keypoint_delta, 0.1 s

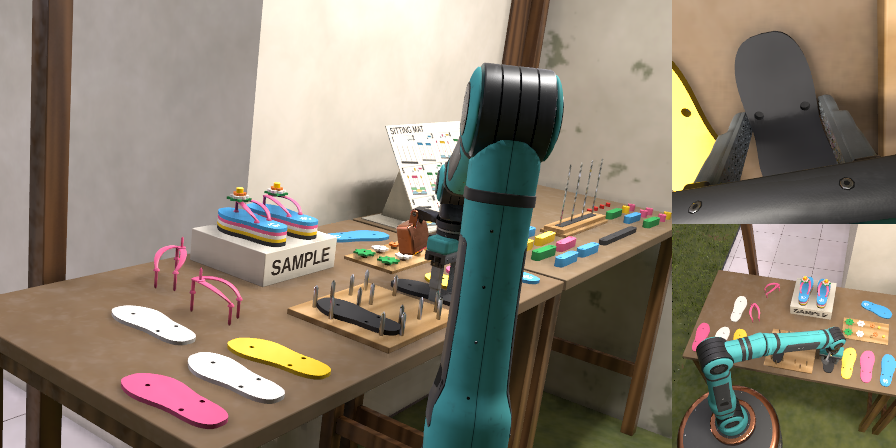R 274 512 1553, 0 100 0, -62 0 -78, 59. Camera 526, 3 25 97, 99 -11 0

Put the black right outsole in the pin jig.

R500501500497499496503499503
